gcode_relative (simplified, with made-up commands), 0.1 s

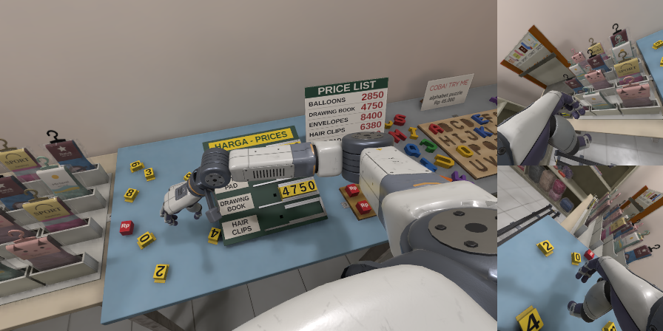R 496 -59 79, 9 -3 -100, 33 94 0, 45, tips 15 17 124, 24 77 125, 6 77 125, -10 40 66, -22 39 59. L 470 390 264, 0 1 -100, -97 -25 0, 37, tips 15 -20 124, 24 -73 125, 6 -73 125, -10 -41 66, -21 -39 59. Base. Head -31 49. Camera 117 -40 696, 56 -33 -76, -51 -86 0

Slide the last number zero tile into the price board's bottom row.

T1 G91 G1 X6.5 Y22.8 Z-3.4 A0.0 B1.1 C6.2 S44.6
T2 G91 G1 X0.0 Y0.0 Z0.0 A0.0 B0.0 C0.0 S37.5
